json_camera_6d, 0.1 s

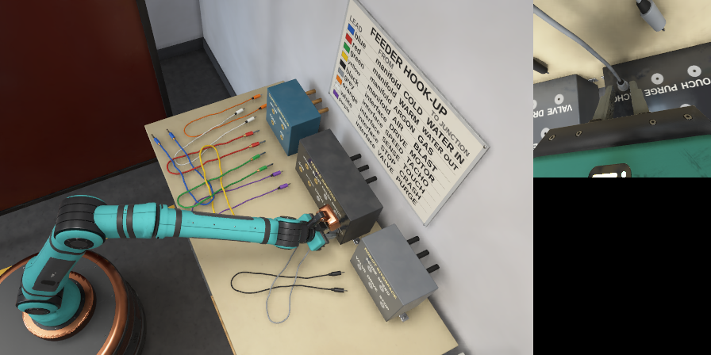R 206 178 1410, 67 8 74, -42 -78 47, 26. Camera 1352, 3 -53 -85
{"arm": {"position": [0.206, 0.178, 1.410], "rotation": [-0.611, 0.625, 0.486, -0.422, -0.776, 0.468], "gripper": 0.026}}

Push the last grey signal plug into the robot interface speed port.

{"arm": {"position": [0.166, 0.180, 1.385], "rotation": [-0.559, 0.705, 0.437, -0.565, -0.709, 0.422], "gripper": 0.026}}
